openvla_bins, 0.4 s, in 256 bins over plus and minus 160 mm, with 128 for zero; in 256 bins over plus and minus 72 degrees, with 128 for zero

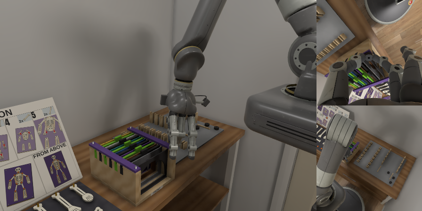R 52 115 853, -14 95 28, 23 31 -92, 18, tips 0 -23 175, 30 95 176, 0 18 178, -30 95 176. Base. Camera 559, 4 -94 -35

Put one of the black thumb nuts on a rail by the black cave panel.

127 128 127 126 194 152 4 128 128 128 128 128 128 128 128 128 128 128 128 128 128 128
